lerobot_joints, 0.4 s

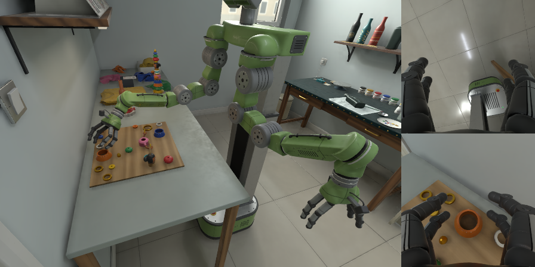R joints -6 9 57 33 52 -65 64, 738 -13 101, 63 53 -58, 65 -76 1, 66, tips 18 -41 146, 18 41 146, -18 41 147, -18 -42 146. L joints 96 -12 82 51 56 -143 118, 29 660 124, -2 19 -98, 93 -36 -9, 126, tips 18 74 147, 18 -74 147, -18 -74 147, -18 74 147. Torso joints 646. Base. Camera 556 833 664, -31 -77 -56, -94 35 4
{"right_j1.pos": -5.8, "right_j2.pos": 9.1, "right_j3.pos": 57.3, "right_j4.pos": 33.0, "right_j5.pos": 51.8, "right_j6.pos": -64.5, "right_j7.pos": 64.3, "right_grip.pos": 52, "right_thumb_x.pos": 18.4, "right_thumb_y.pos": -41.3, "right_thumb_z.pos": 146.3, "right_index_x.pos": 18.4, "right_index_y.pos": 40.8, "right_index_z.pos": 146.2, "right_middle_x.pos": -18.4, "right_middle_y.pos": 41.5, "right_middle_z.pos": 146.7, "right_ring_x.pos": -18.4, "right_ring_y.pos": -41.5, "right_ring_z.pos": 146.3, "left_j1.pos": 96.4, "left_j2.pos": -11.6, "left_j3.pos": 82.0, "left_j4.pos": 50.7, "left_j5.pos": 55.8, "left_j6.pos": -142.6, "left_j7.pos": 118.1, "left_grip.pos": 100, "left_thumb_x.pos": 18.4, "left_thumb_y.pos": 74.0, "left_thumb_z.pos": 146.6, "left_index_x.pos": 18.4, "left_index_y.pos": -74.1, "left_index_z.pos": 146.5, "left_middle_x.pos": -18.4, "left_middle_y.pos": -74.1, "left_middle_z.pos": 146.5, "left_ring_x.pos": -18.4, "left_ring_y.pos": 74.1, "left_ring_z.pos": 146.5, "t1.pos": 645.8, "forward.pos": 0.0, "left.pos": 0.0, "turn_left.pos": 0.0}

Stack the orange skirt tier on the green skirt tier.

{"right_j1.pos": -5.8, "right_j2.pos": 9.5, "right_j3.pos": 55.0, "right_j4.pos": 32.6, "right_j5.pos": 52.4, "right_j6.pos": -62.2, "right_j7.pos": 62.1, "right_grip.pos": 53, "right_thumb_x.pos": 18.4, "right_thumb_y.pos": -41.4, "right_thumb_z.pos": 146.3, "right_index_x.pos": 18.4, "right_index_y.pos": 41.2, "right_index_z.pos": 146.2, "right_middle_x.pos": -18.4, "right_middle_y.pos": 41.4, "right_middle_z.pos": 146.7, "right_ring_x.pos": -18.4, "right_ring_y.pos": -41.9, "right_ring_z.pos": 146.4, "left_j1.pos": 96.4, "left_j2.pos": -11.6, "left_j3.pos": 82.0, "left_j4.pos": 50.7, "left_j5.pos": 55.8, "left_j6.pos": -142.6, "left_j7.pos": 118.1, "left_grip.pos": 100, "left_thumb_x.pos": 18.4, "left_thumb_y.pos": 74.0, "left_thumb_z.pos": 146.6, "left_index_x.pos": 18.4, "left_index_y.pos": -74.1, "left_index_z.pos": 146.5, "left_middle_x.pos": -18.4, "left_middle_y.pos": -74.1, "left_middle_z.pos": 146.5, "left_ring_x.pos": -18.4, "left_ring_y.pos": 74.1, "left_ring_z.pos": 146.5, "t1.pos": 645.8, "forward.pos": 0.0, "left.pos": 0.0, "turn_left.pos": 0.0}
